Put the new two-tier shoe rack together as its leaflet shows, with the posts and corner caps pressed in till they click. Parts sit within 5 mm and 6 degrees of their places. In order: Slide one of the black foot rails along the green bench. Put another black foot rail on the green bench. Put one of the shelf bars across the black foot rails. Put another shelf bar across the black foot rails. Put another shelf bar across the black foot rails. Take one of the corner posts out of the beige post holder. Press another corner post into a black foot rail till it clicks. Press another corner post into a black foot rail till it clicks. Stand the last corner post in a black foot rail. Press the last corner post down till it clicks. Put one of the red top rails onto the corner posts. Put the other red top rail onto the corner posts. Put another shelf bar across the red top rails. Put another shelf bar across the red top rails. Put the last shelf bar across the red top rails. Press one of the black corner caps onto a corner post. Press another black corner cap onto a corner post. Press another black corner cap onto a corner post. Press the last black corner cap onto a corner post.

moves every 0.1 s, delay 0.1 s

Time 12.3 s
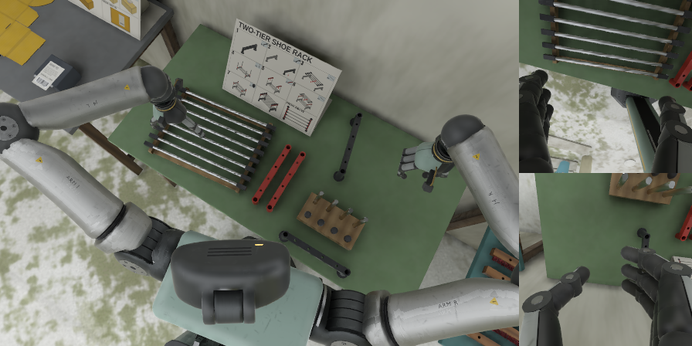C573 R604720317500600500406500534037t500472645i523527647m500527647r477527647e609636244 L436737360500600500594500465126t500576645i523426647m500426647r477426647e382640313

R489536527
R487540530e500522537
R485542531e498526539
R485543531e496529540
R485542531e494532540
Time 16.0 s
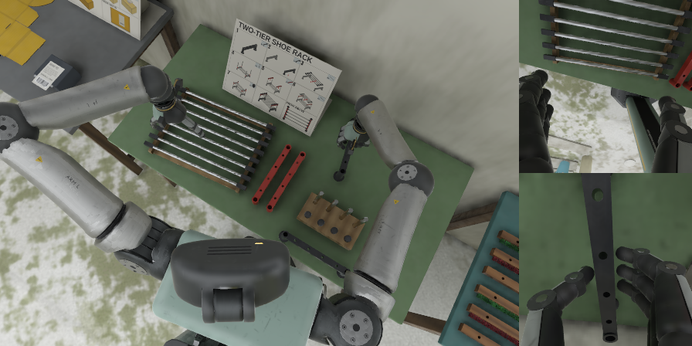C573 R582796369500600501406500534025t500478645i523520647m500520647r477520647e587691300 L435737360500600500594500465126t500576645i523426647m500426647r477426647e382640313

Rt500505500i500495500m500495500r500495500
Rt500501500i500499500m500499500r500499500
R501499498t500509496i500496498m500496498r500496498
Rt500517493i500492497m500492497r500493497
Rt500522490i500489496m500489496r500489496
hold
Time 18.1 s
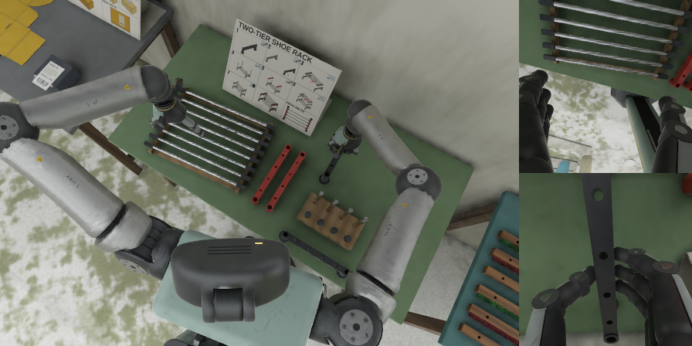C573 R574796363499600500416499554016t500482644i523516647m500516646r477516646e591692298 L435737360500600500594500465126t500576645i523426647m500426647r477426647e382640313

Rt500515494i500491497m500491497r500491497
Rt500505498i500497499m500497499r500497499
Rt500499500i500501500m500501500r500501500
hold
Ri500501500m500501500r500501500
Rt500500499i500501500m500501500r500501500
Rt500498500i500503500m500503500r500503500
Rt500493500i500507500m500507500r500506500
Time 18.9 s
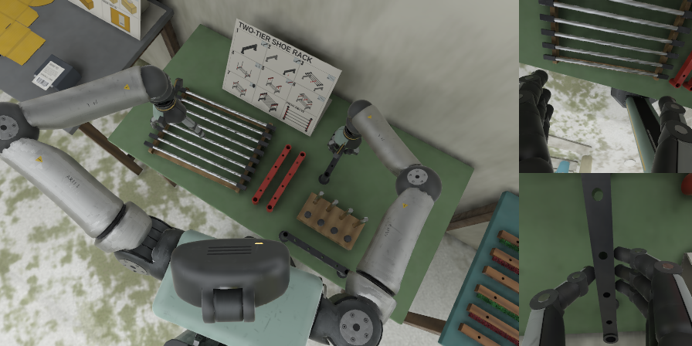C573 R574796363499600500416499554021t500480645i523519647m500518647r477518647e591692298 L435737360500600500594500465126t500576645i523426647m500426647r477426647e382640313

Rt500490500i500509500m500509500r500508500
R501499499t500493500r500507500
hold
Ri500501500m500501500
R500497499
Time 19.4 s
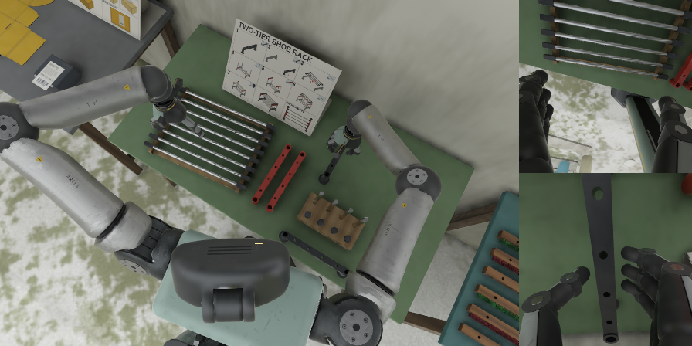C573 R574796363499600500416499554038t500472645i523527647m500527647r477527647e591692298 L435737360500600500594500465126t500576645i523426647m500426647r477426647e382640313

R500487498
R499476497500499500500
R498473495500497499500
R494477491500494500500
R488486484500490500500
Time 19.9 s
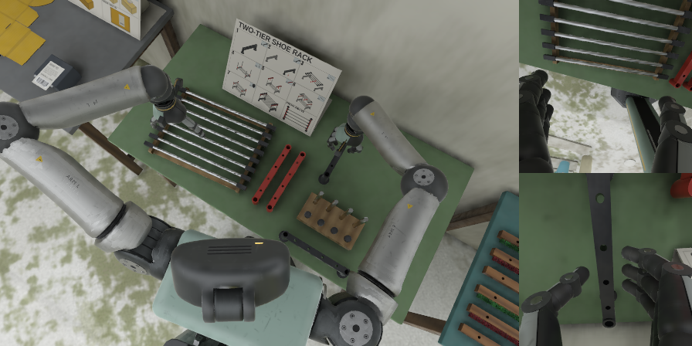C573 R573787362500600501414500551039t500471645i523528647m500527647r477527647e593685296 L435737360500600500594500465126t500576645i523426647m500426647r477426647e382640313

R484493479500485500500e506490495
R482496476500483500500e504490496
R481497475499482500500
R481498475499482500500
R480498475500483501500
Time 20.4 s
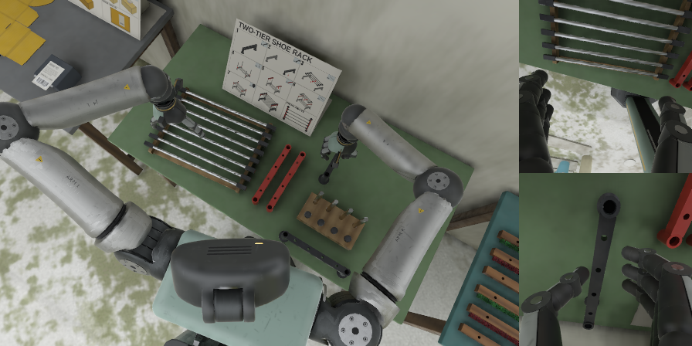C573 R564784352500600501404500527039t500471645i523528647m500527647r477527647e596681293 L435737360500600500594500465126t500576645i523426647m500426647r477426647e382640313

R481498476500483501500
R481498476499482500500
R480498475499482500500
R480498476500483500500
R481499476500483500500e498495501
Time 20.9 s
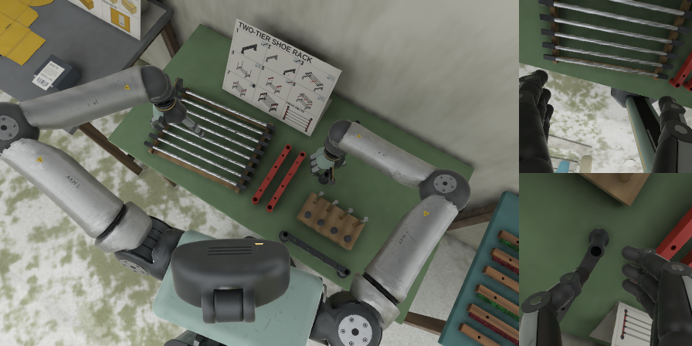C573 R552783338500600500400500490039t500471645i523528647m500527647r477527647e598678291 L435737360500600500594500465126t500576645i523426647m500426647r477426647e382640313

R481499475500482501500e495493502
R481499476500483501500e496496502
R481499476499483500500
R480500476499482500500
R481500475500482500500
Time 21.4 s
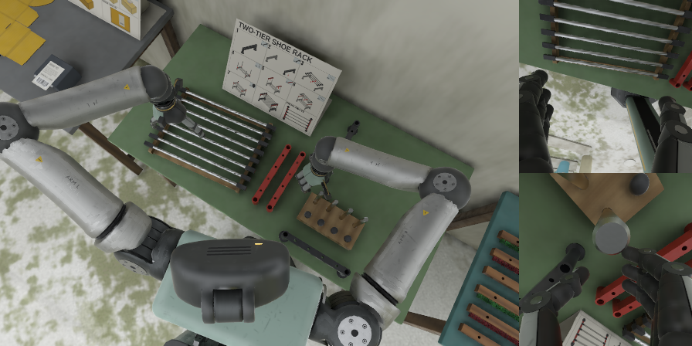C573 R541783326500600500409500458039t500471645i523528647m500527647r477527647e596676293 L435737360500600500594500465126t500576645i523426647m500426647r477426647e382640313

R481500475500483500500
R481499475500483500500
R481499476499482501500
R481499476499482501500e487497507
R481500476500483500500
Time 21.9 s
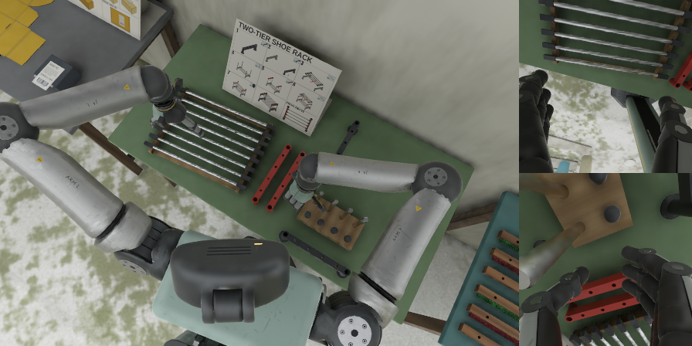C573 R530783313500600500428500431039t500471645i523528647m500527647r477527647e591675296 L435737360500600500594500465126t500576645i523426647m500426647r477426647e382640313

R482500478500484500500
R485499481500487500500
R490499486500491500500
R496500493500495501500
R499500497
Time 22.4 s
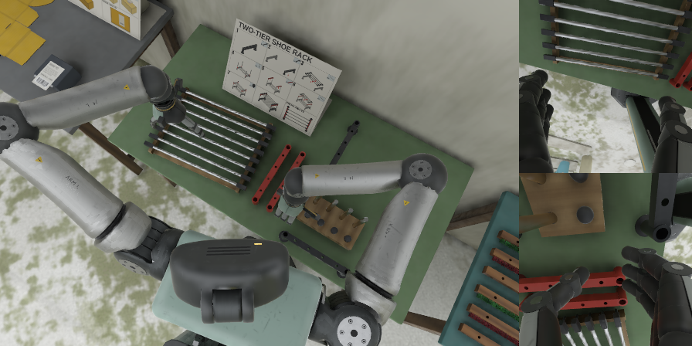C573 R522783305501600500446501416039t500471645i523528647m500527647r477527647e585675299 L435737360500600500594500465126t500576645i523426647m500426647r477426647e382640313

hold
hold
B500499500
B495494500
B486483499
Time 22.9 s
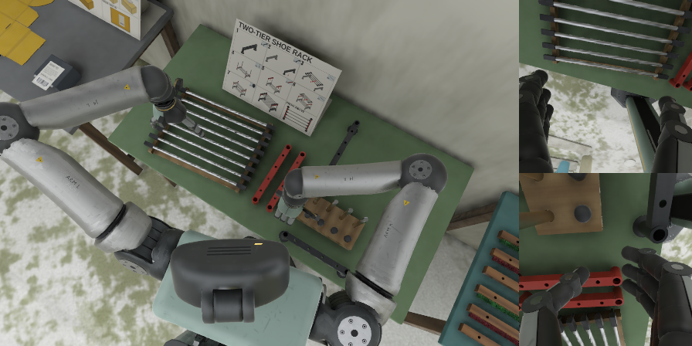C573 R522783304500600500447500415039t500471645i523528647m500527647r477527647e585675299 L436737360500600500594500465126t500576645i523426647m500426647r477426647e382640313

B476471498
B469463498
B464457498
B464456497
B466458497
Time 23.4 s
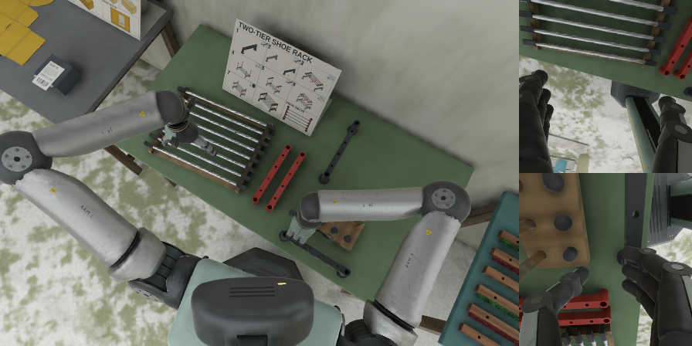C573 R533783285500600500447500415039t500471645i523528647m500527647r477527647e597675280 L447737342500600500593500464126t500576645i523426647m500426647r477426647e393639296

B471465498
B479474499
B488486499
hold
hold
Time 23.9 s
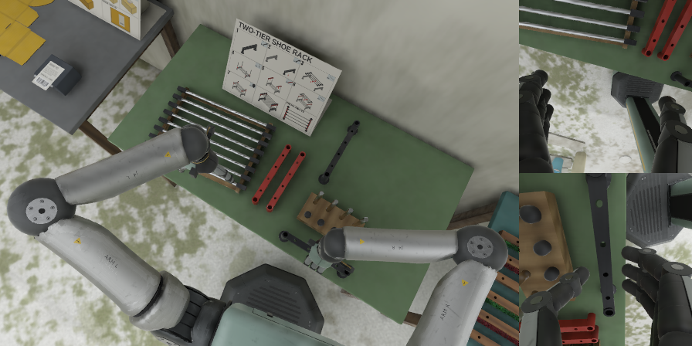C573 R545783266499600501446500416039t500471645i523528647m500527647r477527647e608675261 L459737323499600500593501464126t500576645i523426647m500426647r477426647e405640278

hold
hold
hold
hold
hold
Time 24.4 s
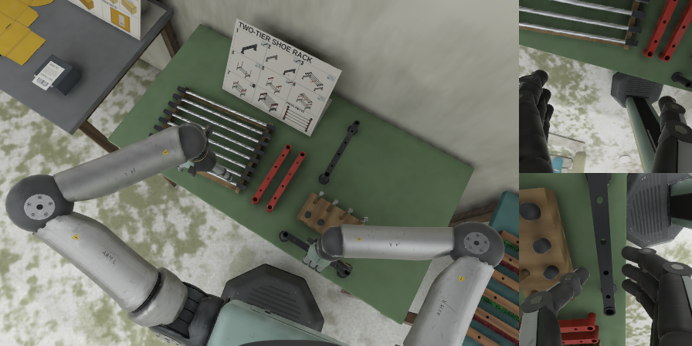C573 R544783267500600500446500416039t500471645i523528647m500527647r477527647e607675261 L458737324500600500593500464126t500576645i523426647m500426647r477426647e404640278

hold
hold
hold
R500507499
R499514500501499500500
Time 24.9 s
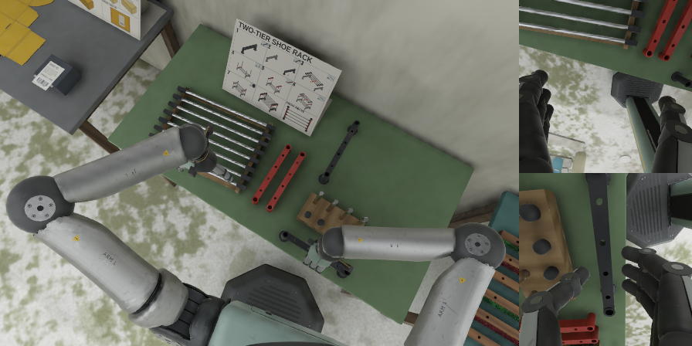C573 R544783267500600500446500416039t500471645i523528647m500527647r477527647e607675261 L458737324500600500593500464126t500576645i523426647m500426647r477426647e404640278

R499511501
hold
hold
hold
R501508498
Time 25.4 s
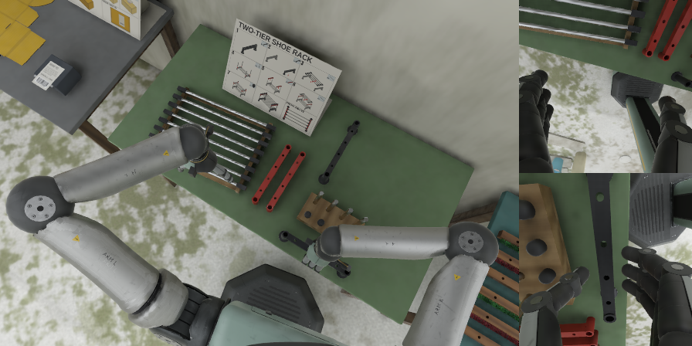C573 R543787268500600501447501415039t500471645i523528647m500527647r477527647e606678262 L458737324500600500593500464126t500576645i523426647m500426647r477426647e404640278

R501516499500501501500
R501519500
R501517500t500501500i500498500m500498500r500498500
R500511499t500505500i500494500m500495500r500495500
Rm500495500r500495500
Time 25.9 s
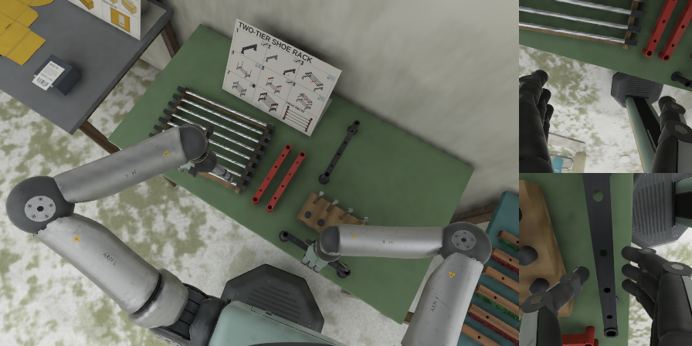C573 R544795268499600500446500416038t500471645i523527647m500527647r477527647e606684263 L458737324500600500593500464126t500576645i523426647m500426647r477426647e404640278

Rt500505500i500494500m500495500r500495500
R501499499t500505500i500494500m500495500r500495500
Rt500505500i500494500m500495500r500495500
Rt500505500i500494500m500495500r500495500
Rt500504500i500494500m500495500r500495500
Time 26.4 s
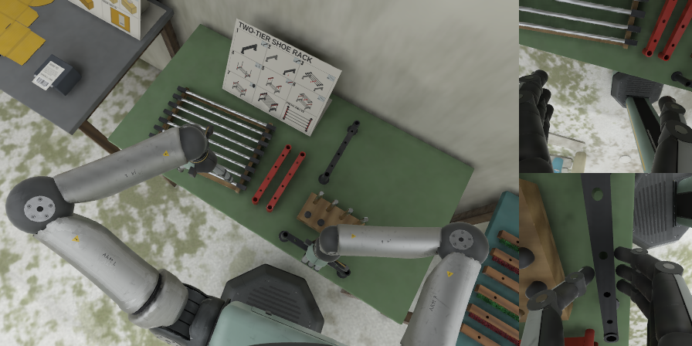C573 R544796268499600501446500416024t500478645i523518647m500519647r477520647e606685263 L458737324500600500593500464126t500576645i523426647m500426647r477426647e404640278

Rt500499500i500499500m500495500r500495500
Rt500501500i500498499m500499500r500499500
Rt500509497i500495498m500496498r500497498
Rt500518493i500491497m500493497r500493497
Rt500523490i500488496m500490496r500490496
R500497498t500521491
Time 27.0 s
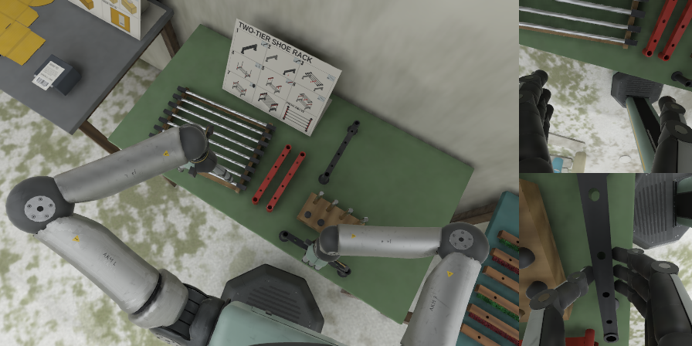C573 R544796268499600501446500416017t500480645i523515647m500516647r477516646e606685263 L458737324500600500593500464126t500576645i523426647m500426647r477426647e404640278

R501486499i500488495m500489496r500489496
R503473500
R509462502500503500500e512470489
R515457504500506500500e516466484
R521454506500508500500e522466478
